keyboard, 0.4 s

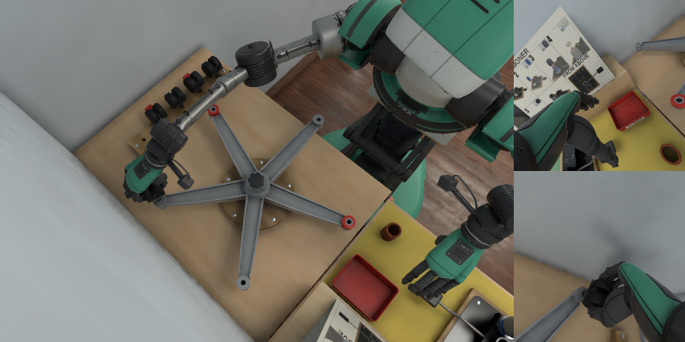R -289 897 316, -2 100 7, -85 2 -53, 41, tips 15 19 124, 20 75 125, 4 75 125, -12 75 122, -28 71 110. L 344 819 120, 0 100 0, 69 0 73, 96, tips 15 12 123, 21 -106 124, 4 -106 125, -13 -107 122, -28 -104 102. Base. Camera 1038, -2 92 38, 100 2 0

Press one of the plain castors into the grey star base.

R> f29 x15
